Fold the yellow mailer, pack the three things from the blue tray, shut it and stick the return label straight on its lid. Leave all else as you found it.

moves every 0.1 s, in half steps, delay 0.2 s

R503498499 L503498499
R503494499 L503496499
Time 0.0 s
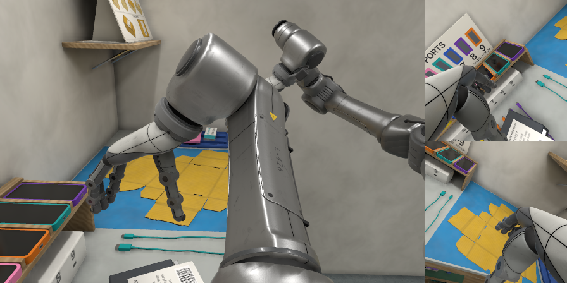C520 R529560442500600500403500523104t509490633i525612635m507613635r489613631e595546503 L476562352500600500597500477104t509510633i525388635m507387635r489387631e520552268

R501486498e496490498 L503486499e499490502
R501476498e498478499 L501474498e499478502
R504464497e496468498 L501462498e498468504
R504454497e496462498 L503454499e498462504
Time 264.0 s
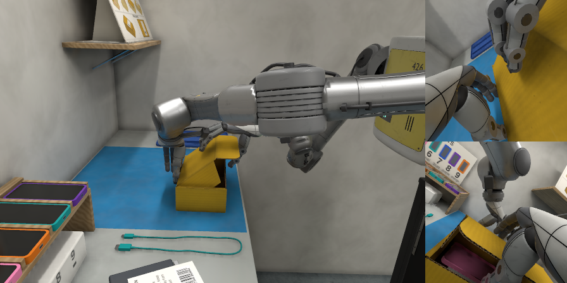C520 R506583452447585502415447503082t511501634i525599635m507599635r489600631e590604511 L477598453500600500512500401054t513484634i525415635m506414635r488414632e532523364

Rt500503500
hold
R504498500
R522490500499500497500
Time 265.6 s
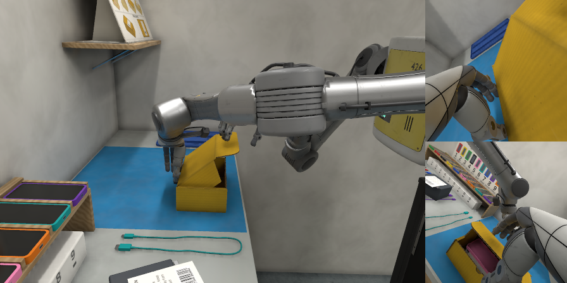C520 R524570454473595487413470461080t511503634i525599635m507599635r489600631e585602508 L477599454500600500512500401054t513484634i525414636m506414635r488414632e532523364

R535502523502430483500e463482567
R544504536503428481500e460474651 Lt500501500
R549522537501432480500e488474654
R543548527499438484500e518484631
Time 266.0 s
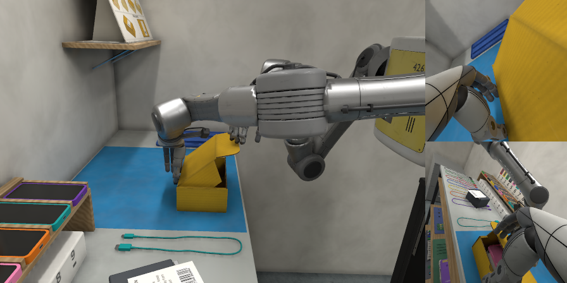C520 R531570457493598479438479424080t511503634i525599635m507599635r489600631e586604495 L477598453500600500512500401053t513484634i524414636m506414635r488414632e532523364

R528550515498456487500e526492588
R513526505e515496541
R504506500499496497500
hold
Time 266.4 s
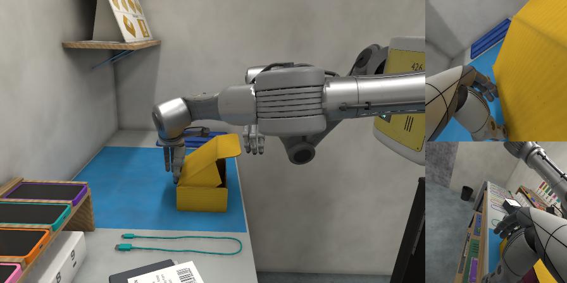C520 R539579462510597480470484406080t511503634i525599635m507599635r489600631e587600521 L477598454500600500512500401054t513484634i524414636m506414635r488414632e532523364

hold
R489492499499500497500e485484517
R478488500e473472535
R479496501499500497500e482476535
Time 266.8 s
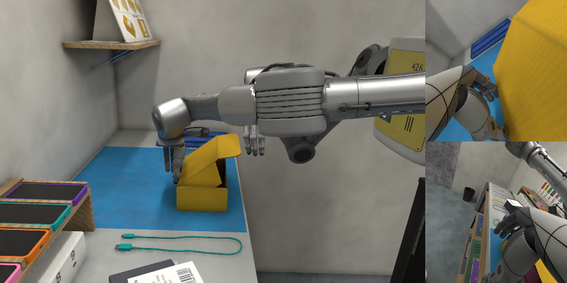C520 R539579462511597480470484406080t511503634i525599635m507599635r489600631e588600523 L477598454500600500512500401054t513484634i524414636m506414635r488414632e532523364

R488508501e496486525
R496516500e508494520
R498524499e511496522
R494528499501502503500e512494529 Li501500499
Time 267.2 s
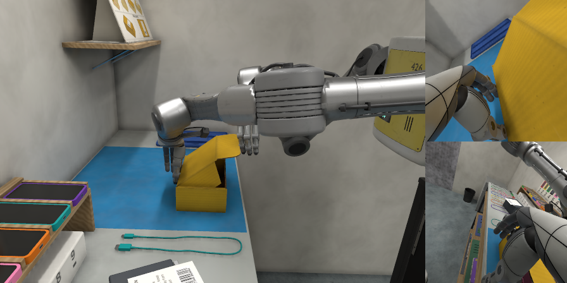C520 R535579462513597479471484406080t511503634i525599635m507599635r490600631e585596530 L477598454500600500512500401054t513484634i524414636m506414635r488414632e532523364

R489530499502502505500r498500500e511490531
R485530499500500509500r497500500e513496518
R482530500501502512500
R479528501501502512500r496500500
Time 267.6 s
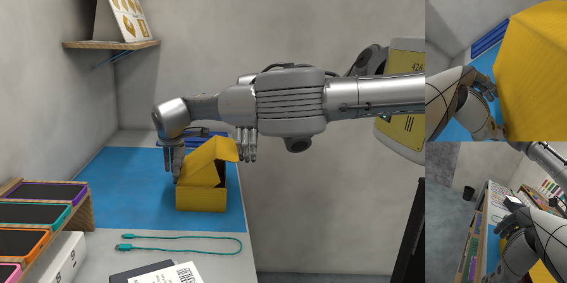C520 R533585462510597480471483406080t511503634i525599635m507599635r491599631e588594536 L477598454500600500512500401054t513484634i525414635m506414635r488414632e532523364

R478524500500502513500
R478520500501502512500
R479514501502502510500r497500500
R481510502501502507500 Li501500501
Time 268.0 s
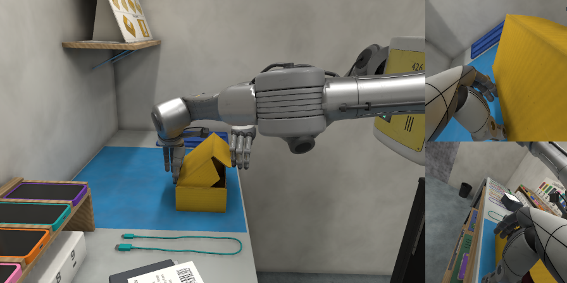C520 R528591462501598479473480406080t511503634i525599635m507599635r489600631e591596536 L477598454500600500512500401054t513484634i525414635m506414635r488414632e532523364

R485508499500502504500
R491504500r498500501
Li500501500
hold
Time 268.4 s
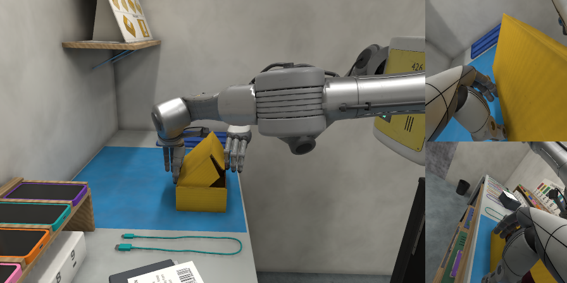C520 R524594462496598480474480406080t511503634i525599635m507599635r488600631e592596536 L477598454500600500512500401054t513484634i525414636m506414635r488414632e532523364

R501498498r499499500
R504496497r499498500
R519490498
R534482500500500496500r500499500
R541474499e502500501
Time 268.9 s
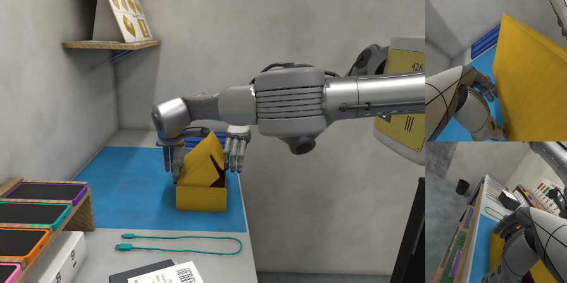C520 R524594462496598480474480406080t511503634i525599635m507599635r488600632e592596536 L477598454500600500512500401054t513484634i525414636m506414635r488414632e532523364

R538466497500500496500
R535464498
R530464498 Li501501499
R520458497r501500500
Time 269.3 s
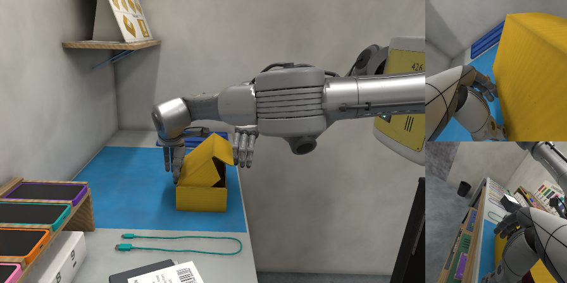C520 R531589462498598480474480406080t511503634i525599635m507599635r488600632e593597537 L477598454500600500512500401054t513484634i525414636m506414635r488414632e532523364

R505450498 Lt500499500
R492448498e457476496
R480456499 Lt500499500
R469474500500500500500 Lt500501500i500500501
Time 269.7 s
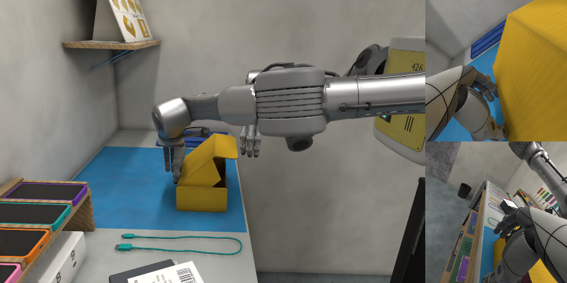C520 R535580462498598480473480406080t511503634i525599635m507599635r489599632e589593539 L477598454500600500512500401053t513484634i525415635m506414635r488414632e532523364

R464490499501500503500
R476496499
Li499500500
hold
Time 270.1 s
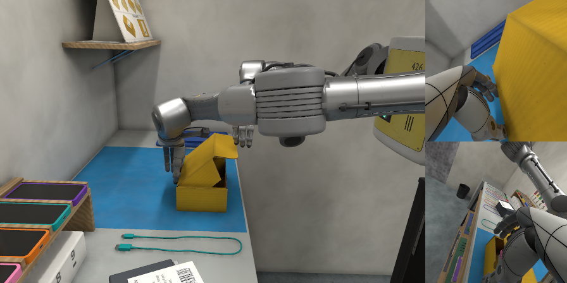C520 R529574462498598480474480406080t511503634i525599635m507599635r489599632e581589538 L477599454500600500512500401054t513484634i525415636m506414635r488414632e532523364

hold
hold
hold
R502498496
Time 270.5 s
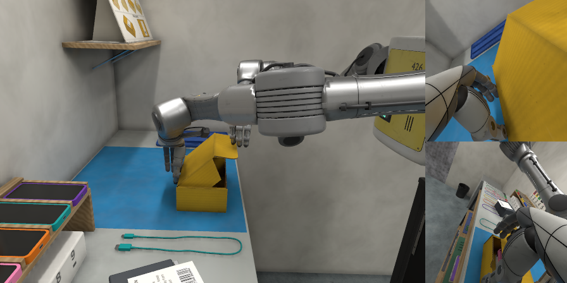C520 R527574462498598480474480406080t511503634i525599635m507599635r489599632e581589537 L477598454500600500512500401054t513484634i524415636m506414635r488414632e532523364

hold
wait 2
R501504498
R501514498
R507534499499500502500
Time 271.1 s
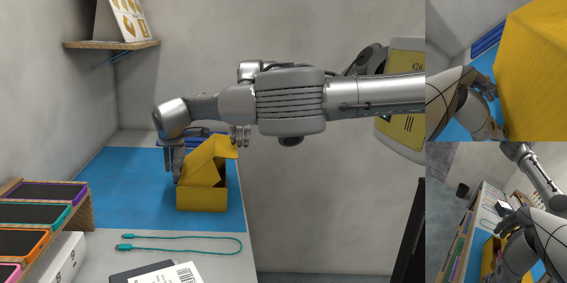C520 R527574462498598480474480406080t511503634i525599635m507599635r489599632e581589537 L477598454500600500512500401054t513484634i524415636m506414635r488414632e532523364

R516552499500500504500e546534494
R516560499500500504500
R513558498500500504500
R505548498501500507500
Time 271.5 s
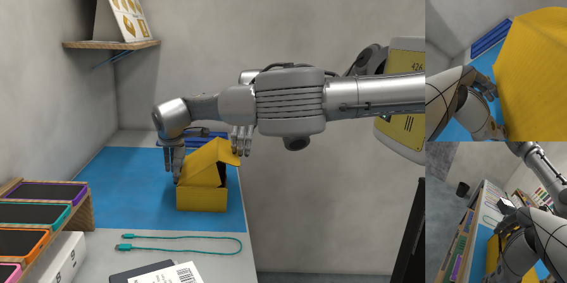C520 R529582462496598480474479406080t511503634i525599635m507599635r489600631e586593537 L477599454500600500512500401054t513484634i524415636m506414635r488414632e532523364

R498534499502500510500
R491520500502502510500
R487506500502502510500
R483492498500500509500r499501500
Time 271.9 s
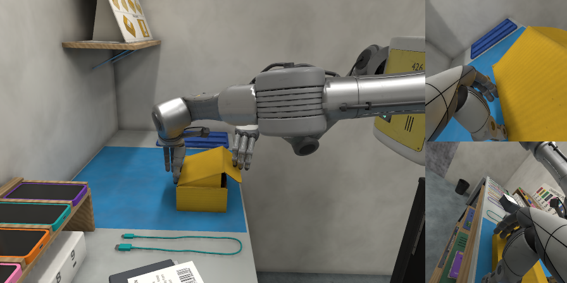C520 R529592462491598480475478406080t511503634i525599635m507599635r489599631e595598537 L477598454500600500512500401054t513484634i524415636m506414635r488414632e532523364

R479484498500500509500
R478484500502500510500r498501500
R478486500502500510500 Lt500499500
R480494499500502509500e492502489
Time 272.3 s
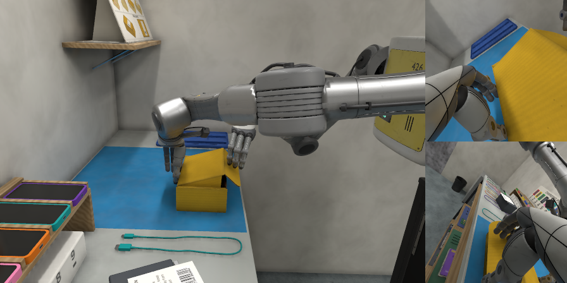C520 R524590462484597480477477406080t511503634i525599635m507599635r489600631e594598536 L477598454500600500512500401054t513484634i524415636m506414635r488414632e532523364

R485502499500502509500 Li501500500
R491502500
R496502500
hold
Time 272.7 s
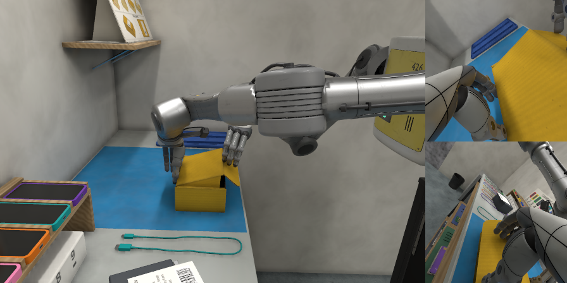C520 R521589462477595480479475405080t511503634i525599635m507599635r491599631e593598535 L477598453500600500512500401054t513484634i524414636m506414635r488414632e532523364

Rr495502500
R500500500
R514496498500502496500 Li502500500
R532490499501502489500r494502500 L506494501
R548478498501502480500 L499474497500498500500
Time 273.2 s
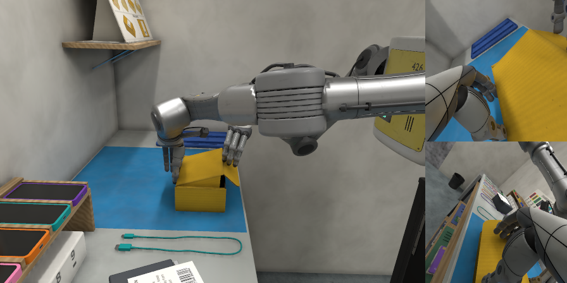C520 R521589462477595480479475405080t511503634i525599635m507599635r491599631e593598535 L477598453500600500513500401054t513484634i524414636m506414635r488414632e532523364

R554466496499500472500r500500501 L494454495500494500500
R553466498499500468500r503499500e476486503 L509448496i499500500
R548474498500500466500 L529452497
R533484497500500473500r502499500 L545462496
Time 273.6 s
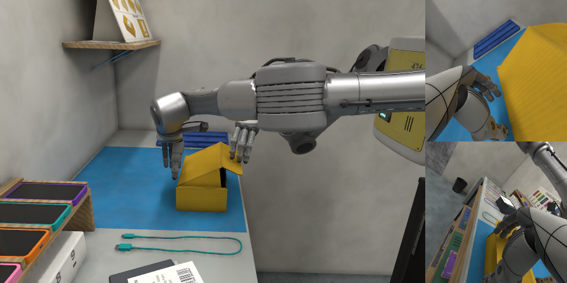C520 R530585462489597480475478406080t511503634i525599635m507599635r485601631e592596537 L476594453500600500514500401053t513484634i526414636m506414635r488414632e532520363

R517494498500498482500 L549472496e506464476
L535484498e505476487
R503498499500500496500 Le501498498
hold
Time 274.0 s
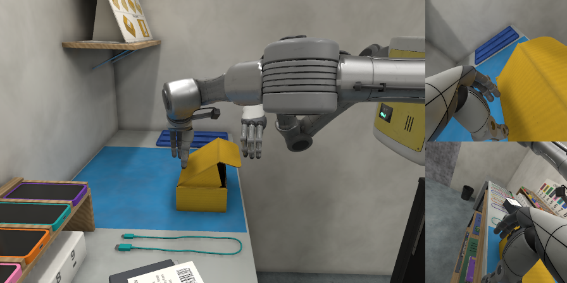C520 R537582462508598480472483406080t511503634i525599635m507599635r488600631e589594538 L484586453500600500515500401053t513484634i525414636m506414635r488414632e533512357

hold
hold
hold
R504514497 L512504499
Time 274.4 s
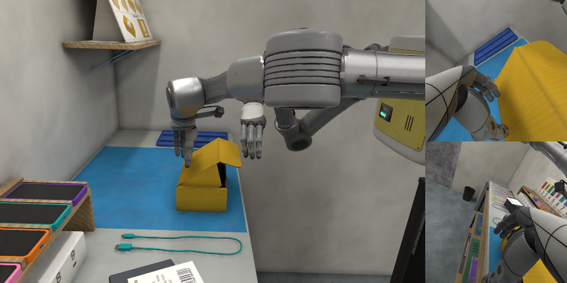C520 R537582462510597480471483406080t511503634i525599635m507599636r488600631e589594538 L485585453500600500515500401053t513484634i525414636m506414635r488414632e533511357

R503528499 L519510498
R496522500 L517510498
R489508499 L508506497
R485502499
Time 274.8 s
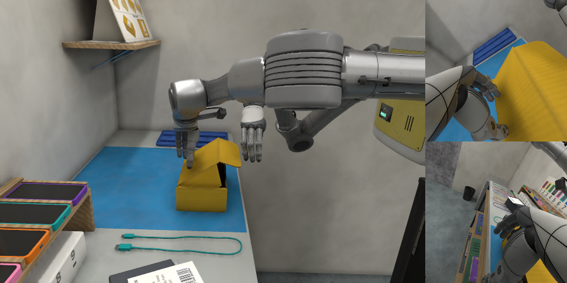C520 R537585462510597480471483406080t511503634i525599635m507599635r488600631e591595538 L487586453500600500515500401053t513484634i525414636m506414635r488414632e533511356

R485506499 L503498499
R482510500500500504500 L501496498
R480512499500500509500 L500496500
R480512499501500512500e501508489 L500496500
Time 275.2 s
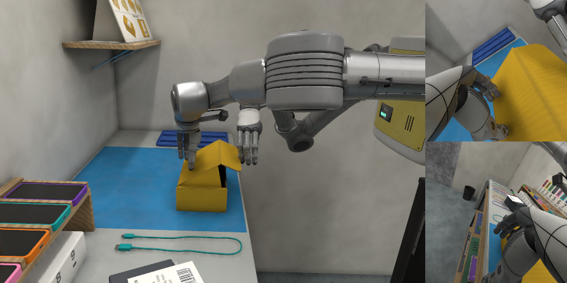C520 R534587462510597480472483406080t511503634i525599635m507599635r489599631e590595537 L488587453500600500515500401053t513484634i525414636m506414635r488414632e533511356

R478512500502502510500 L500496500
R478512500500502509500r499502500 L501496498
R478512500500500509500r498502500 L501496498
R479514501502500510500 Lt500501500
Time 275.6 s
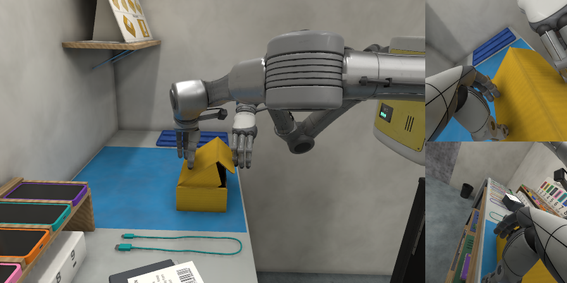C520 R529590462504598480473482405080t511503634i525599635m507599635r490599631e590596536 L487586453500600500515500401053t513484634i525415636m506414635r488414632e533511356

R480512499502502510500
R485512499500502509500
R487510500499502506500
R494506499 Li501500499
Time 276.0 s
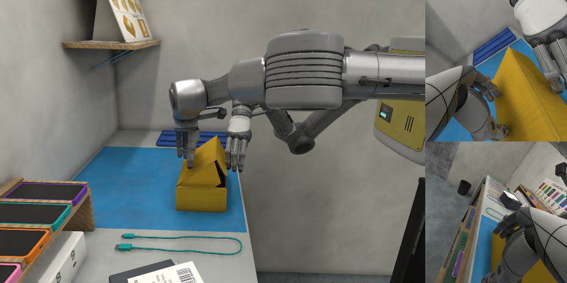C520 R524593462497598480474480405080t511503634i525599635m507599635r489599631e591596535 L487586453500600500515500401054t513484634i525414636m506414635r488414632e533511356

Rr498502499 L503500499
hold
hold
L505502498
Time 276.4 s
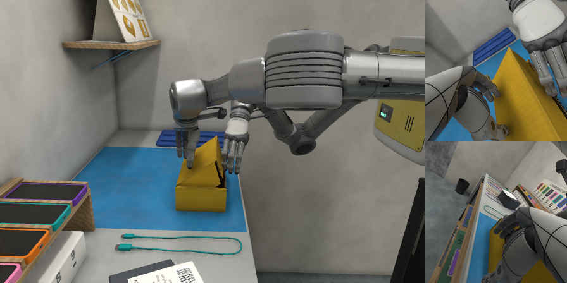C520 R522595462494598480474479406080t511503634i525599635m507599635r489600631e592597535 L487586453500600500515500401054t513485634i525415635m506414635r488414632e533511356

R498498499 L507506499t500499500i500500501
Rr498502501 L508508497
L508510497
R501494498499500502500 L510512498i500500501
L510514498
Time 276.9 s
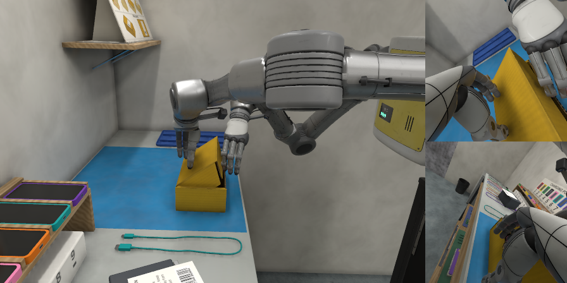C520 R522595462495598480474480406080t511503634i525599635m507599635r489600631e591597535 L487586453500600500515500401054t513484634i525415635m506414635r488414632e533511356

R503496499 L507510499
L507512499i500499500
R503498499
Rr498502499
